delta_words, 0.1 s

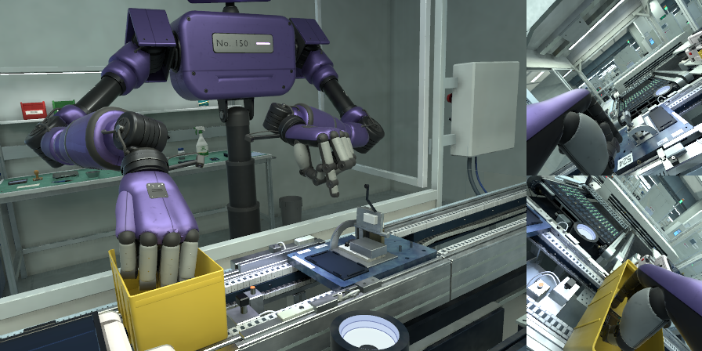R -198 352 648, -12 99 -6, 49 1 -87, 29, tips 26 43 217, 26 120 219, 11 76 124, -17 71 111, -38 69 100. L 178 251 1008, 26 88 -39, -50 47 73, 0, tips 37 -77 140, 30 -84 218, 11 -76 130, -17 -70 116, -39 -68 104. Camera 397, -1 19 98, 100 7 0

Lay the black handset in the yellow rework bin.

R up 17 close 1t500500500i500500500m499500504r500500504l500500503 L right 0t500500500i500500500m500500500r500500500l501500500
